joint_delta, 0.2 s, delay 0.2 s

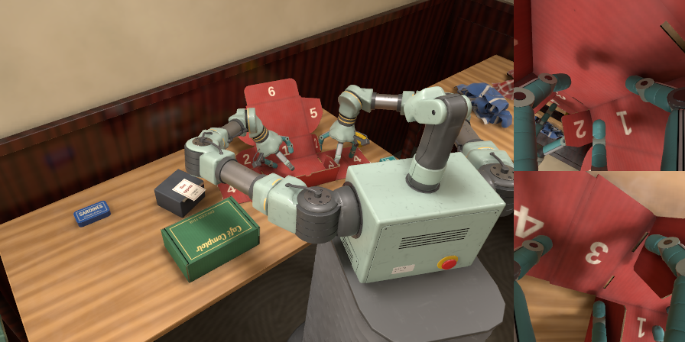R joints 86 17 -95 78 -115 92 115, 554 -35 814, -2 13 -99, -14 98 14, 117, tips 0 -67 147, 58 32 147, -58 33 147. L joints 83 43 -97 83 -82 66 87, 558 150 820, 2 -57 -82, 24 80 -55, 72, tips 0 42 146, 39 -23 147, -39 -23 147. Torso joints 285. Base. Camera -541 458 1796, 73 -14 -67, -18 -98 0

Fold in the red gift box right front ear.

R499427503466492501531502t500500500i500504500m500502500 L483498502491512499488514t500520502i499500500m500500500 B500500500
